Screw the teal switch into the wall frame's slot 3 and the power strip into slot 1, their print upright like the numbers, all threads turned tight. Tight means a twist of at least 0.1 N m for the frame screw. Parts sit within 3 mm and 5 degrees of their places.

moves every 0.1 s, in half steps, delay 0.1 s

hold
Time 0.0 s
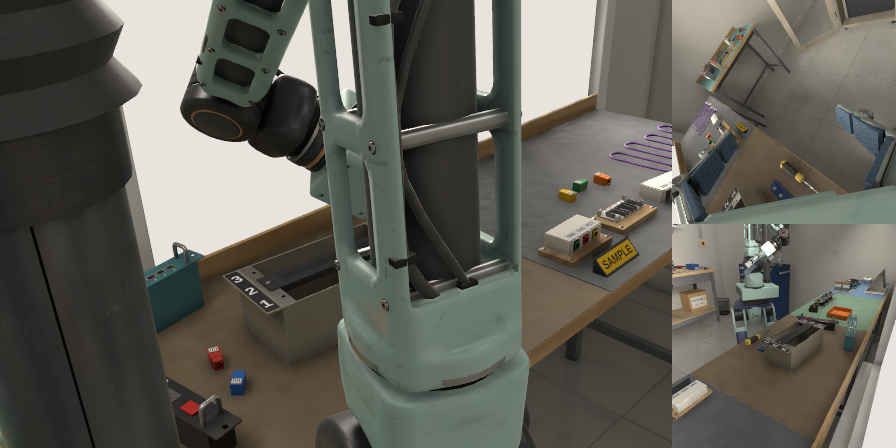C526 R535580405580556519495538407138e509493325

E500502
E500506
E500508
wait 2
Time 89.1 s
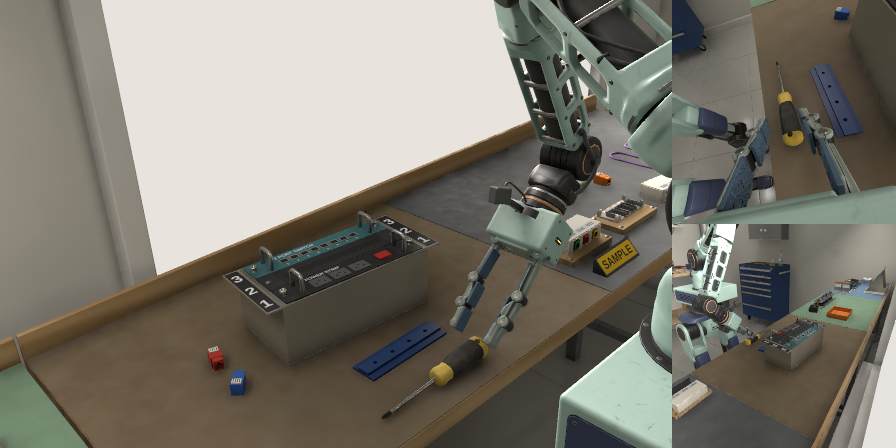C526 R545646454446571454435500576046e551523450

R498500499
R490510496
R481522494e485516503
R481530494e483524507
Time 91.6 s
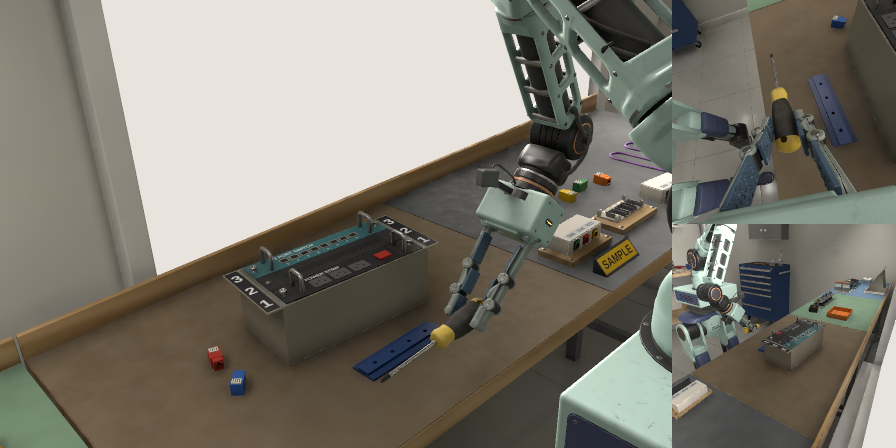C526 R541633453450577459437500577032e549506433

R502374501511502481500
R502374507513502482500
R504382517512502484500
R508406555510502482500e519474453
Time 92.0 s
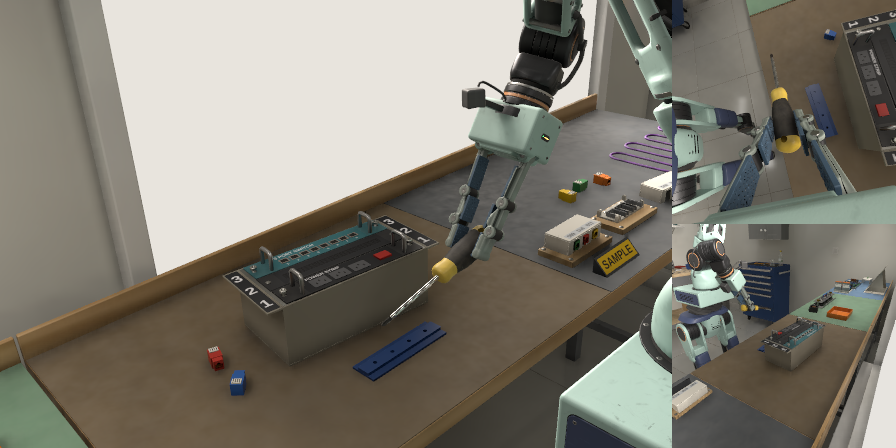C526 R542602455462587469438501579032e559487407

R512440593510502482500e481508507
R512474618512502484500e458530543
R515496627514502483500
R518504629516504482500
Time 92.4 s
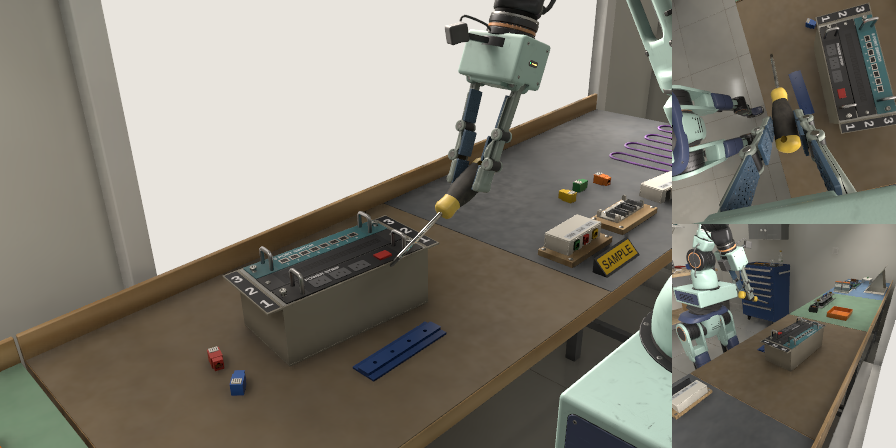C526 R545593474473593476440503580032e552492414

R518504629516504482500
R517504631514502483500
R518504629516502485500
R516506628517504483500
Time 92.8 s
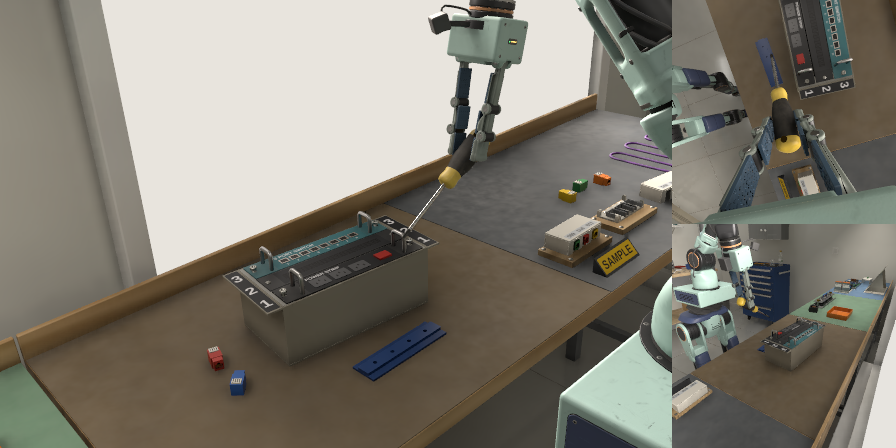C526 R549594502485598486442503581032e547504429

R516510622517504483500
R514532607516502485500
R512556584513502488500
R508560546509502492500e485544527
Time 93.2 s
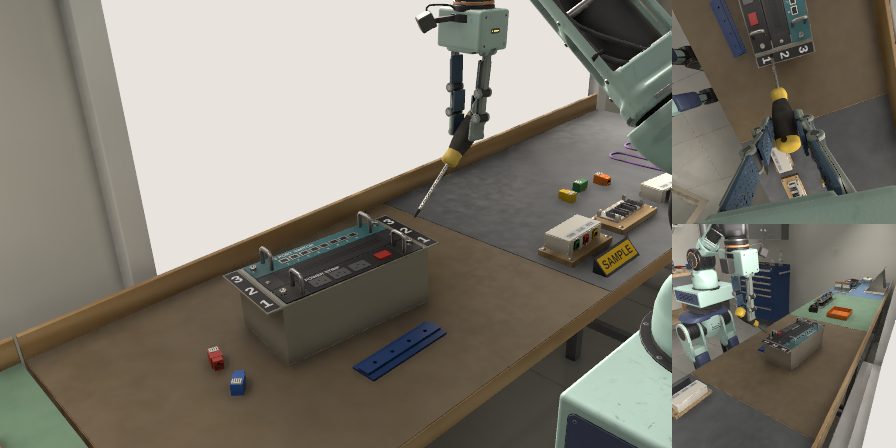C526 R552598526498600497444502583032e545518443

R501550517e485526508
R499528502
R498510499
hold
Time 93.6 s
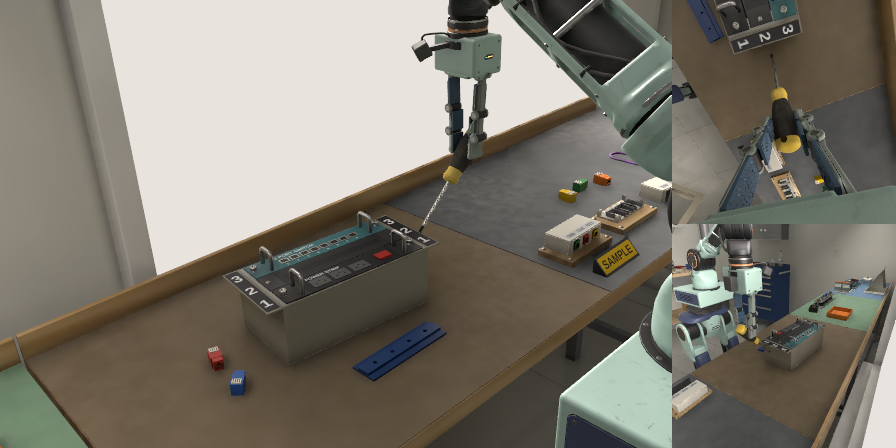C526 R553606530500600500444500583032e543521444

R500502500
hold
hold
R484500488
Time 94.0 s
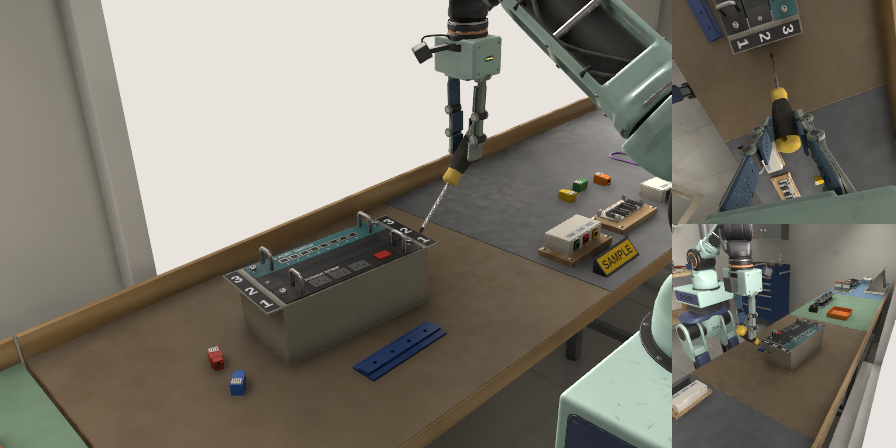C526 R553606530500600500444500583032e543521444

R466496476
R457482471
R460468470
R460464470
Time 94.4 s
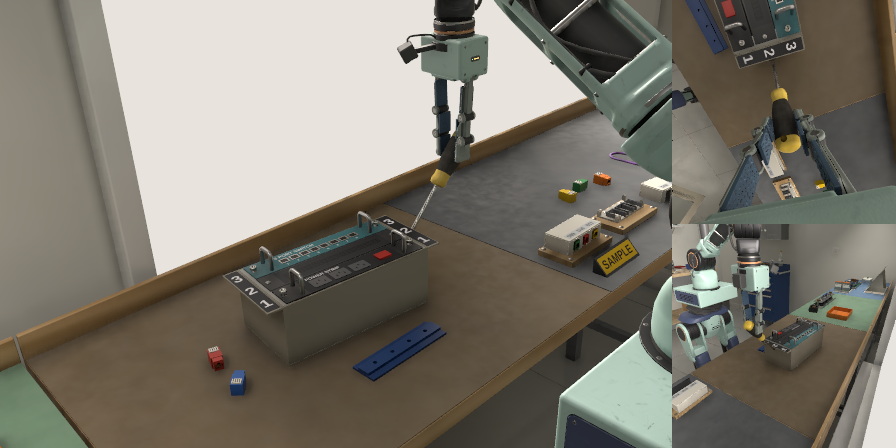C526 R544602524501600501444500583032e539517438

R457468468
R452474467
R452478467
R454486468499498502500
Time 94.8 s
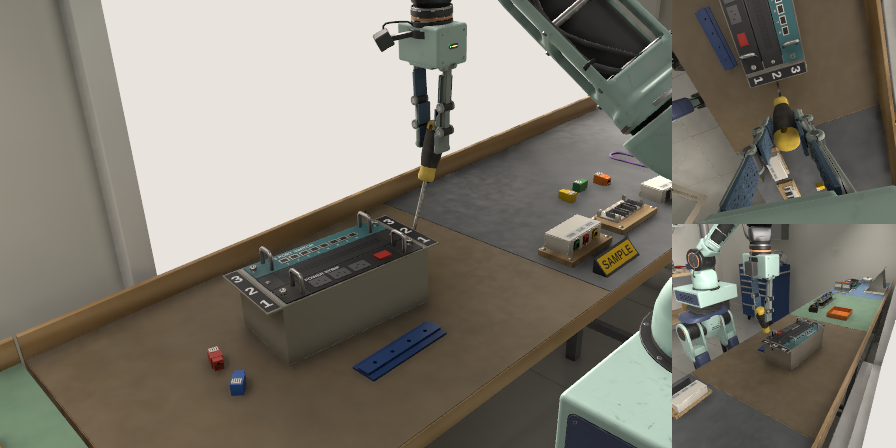C526 R535597518501600500444500583031e536513431

R455490469
R467494477e486498480
R479498485e489500488
R488502492e497500497
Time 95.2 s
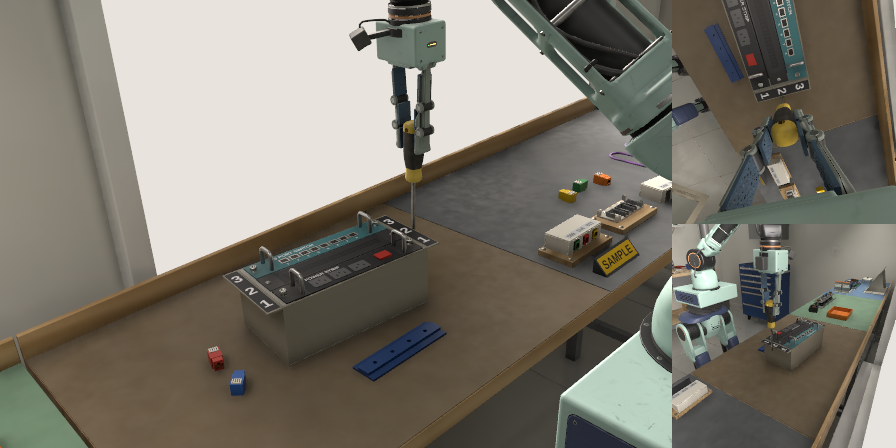C526 R528596513501600500444500583031e533512426

R497500500e503500503
R508500507e508500509
R518500513
R524500515
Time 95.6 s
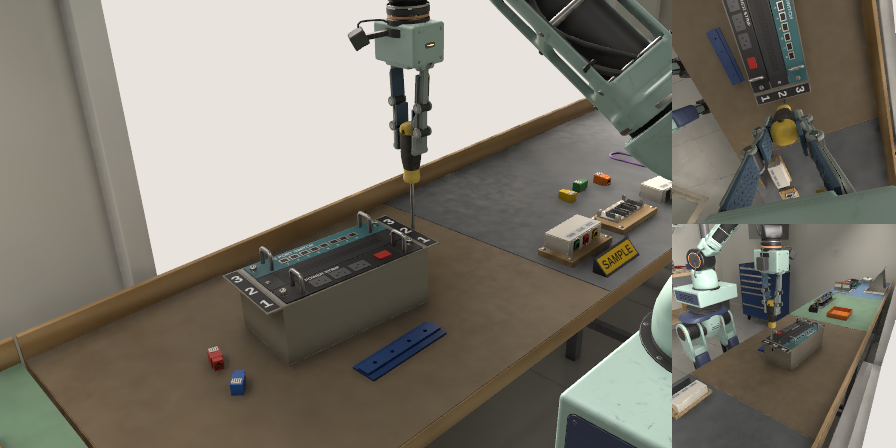C526 R529596514500600500444500583031e534512427

R522500514
R512498508
R503498503501500498500
hold
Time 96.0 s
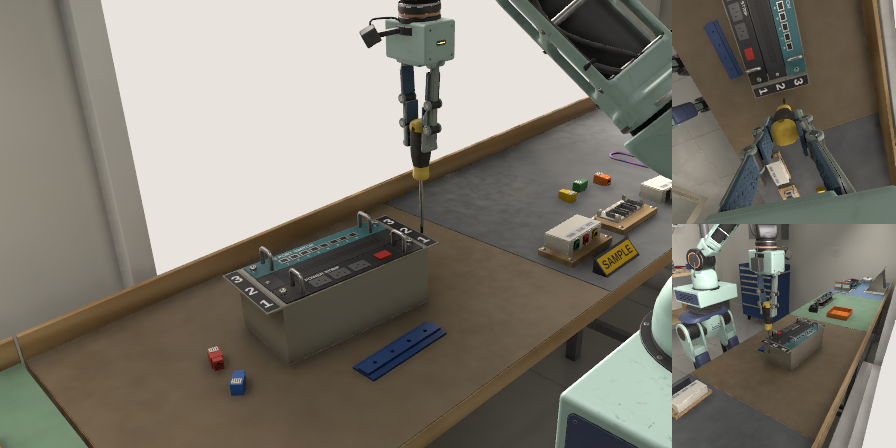C526 R532596516500600500444500583031e535512429

R500500500
hold
hold
R500492500500476500500
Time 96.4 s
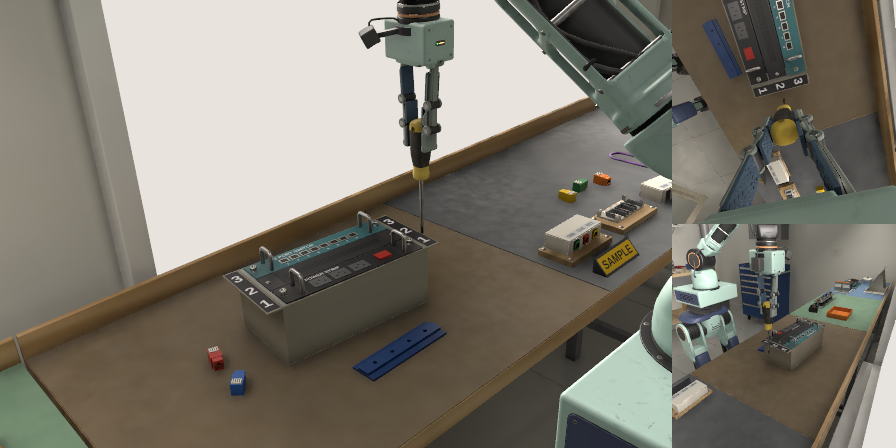C526 R532596516500600500442500581031e535512429

R500484500500448500500
R500478500500424500500
R497476500500404500500
R492476501499396502500
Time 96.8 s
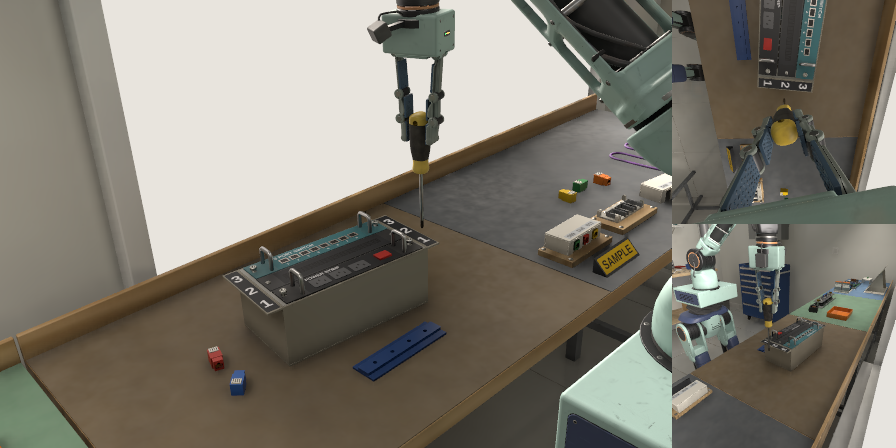C526 R532592516501600500409500541031e539509429

R487480500499394502500e519490503
R483486501502394501500
R479490500502394501500
R477490502500394500500
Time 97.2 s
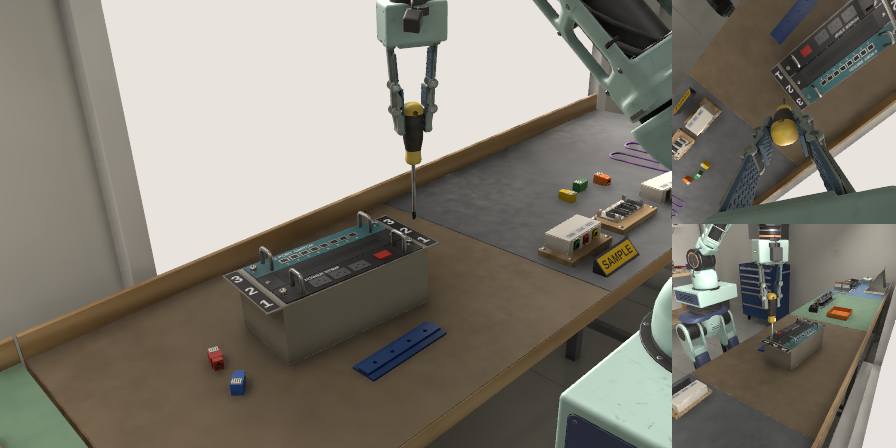C526 R528589516500600500407500463031e543507430

R477494502500392500500
R476496500500394500500
R476496500502394501500
R475494502500392503500e506504508
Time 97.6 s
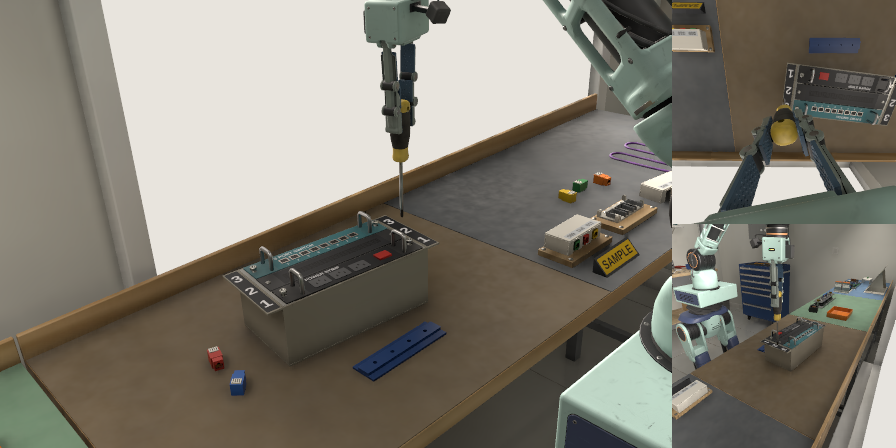C526 R522587516500600500472500404031e546506432

R477494502499394502500
R476496500500394500500
R476496500502392501500
R476496500502394501500
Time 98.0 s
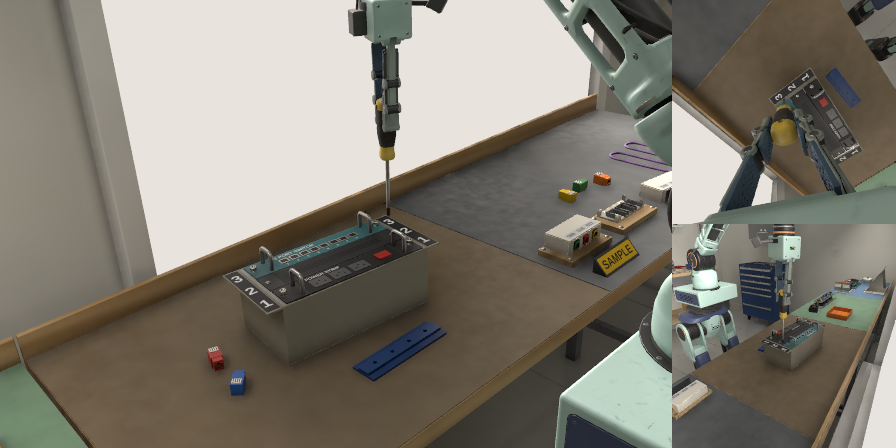C526 R517587517500600500541500409031e548508435

R477498502502398501500
R482500500500418500500
R489502501500444500500
R494502500502472501500
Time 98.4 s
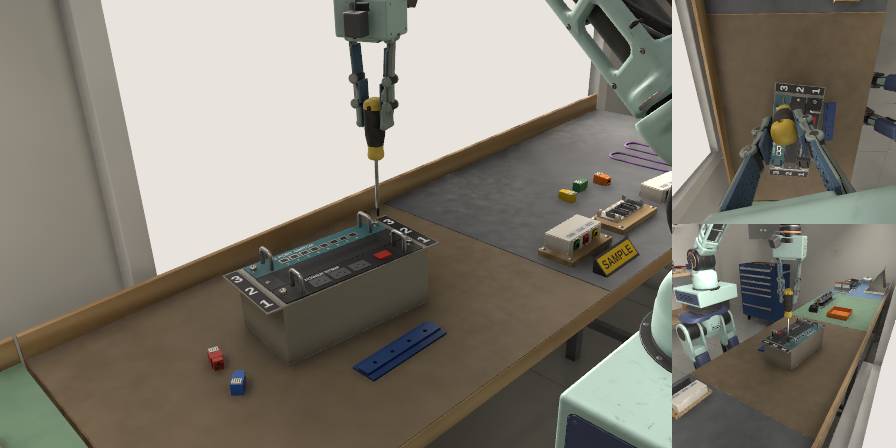C526 R514587517500600500586500449031e549509437

R497502500500490503500
hold
hold
hold
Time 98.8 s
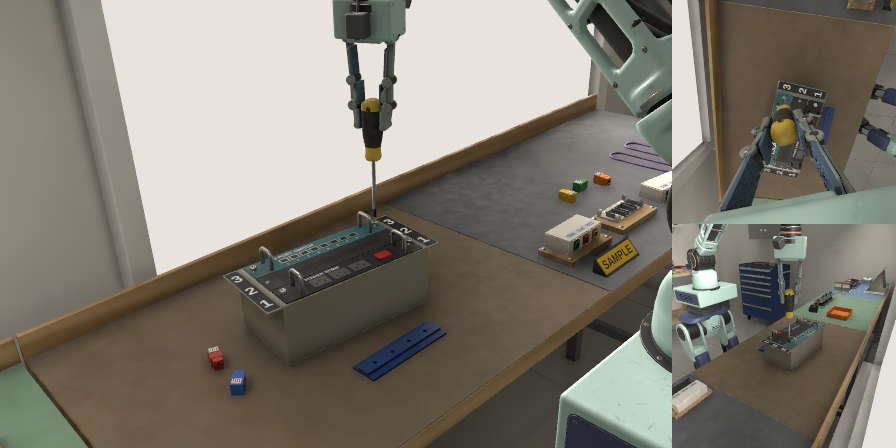C526 R513587517499600500588501453031e550509437

R501502498500500497500
R504506498
R503510500
R502508501
R500508500
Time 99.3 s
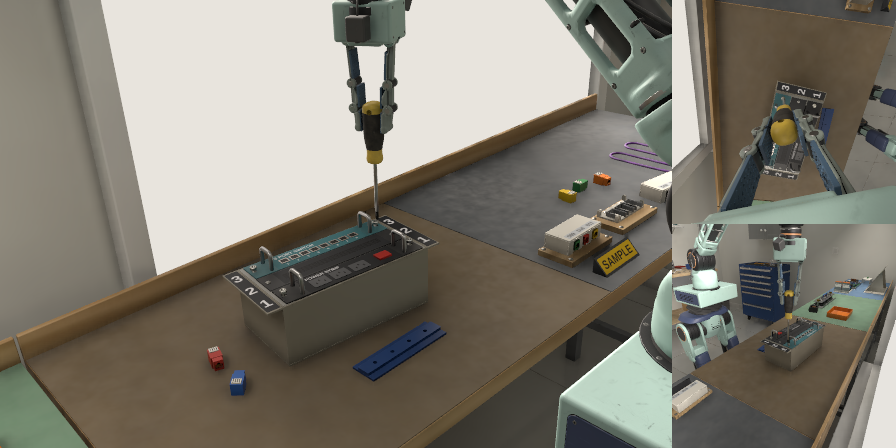C526 R514589517500600500589500453031e549509437

R498508499
R500500500
hold
hold
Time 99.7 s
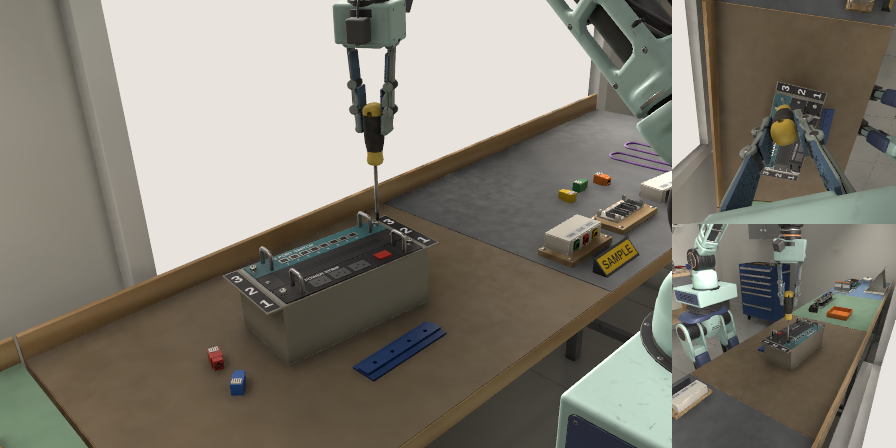C526 R514589517500600500589500453031e549509437

hold
hold
hold
R500504500
R500506500500508500500
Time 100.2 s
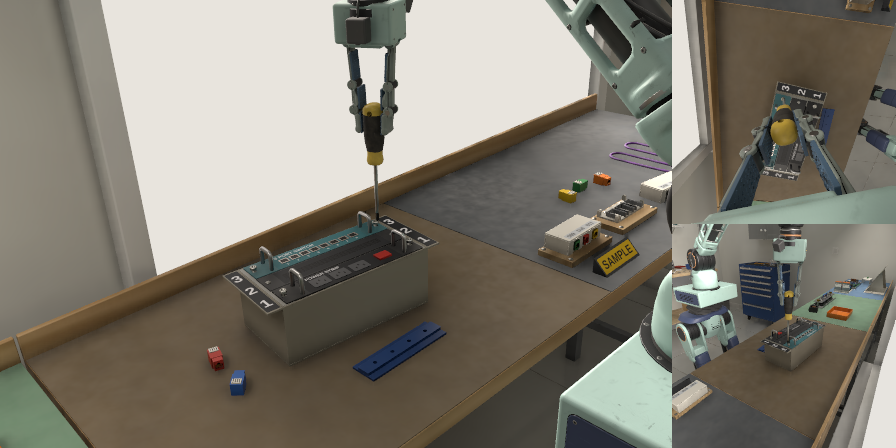C526 R514589517500600500588500453031e549509437

R501508498500548500500
R501508498500592500500
R500508497500614500500
R500508497498616499500
